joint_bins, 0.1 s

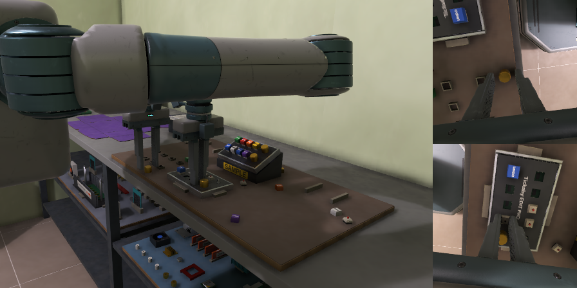R joints 92 20 -101 120 -94 80 10, 463 -24 45, 1 0 -100, 100 0 1, 15. L joints 83 42 -92 137 81 -89 5, 413 167 42, 0 0 -100, -100 0 0, 38. Torso joints 659. Base. Camera -46 -742 397, 59 75 -28, 79 -61 3

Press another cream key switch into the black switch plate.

128 128 128 128 129 128 128 15 127 128 128 128 127 128 128 75 128 128 128 128
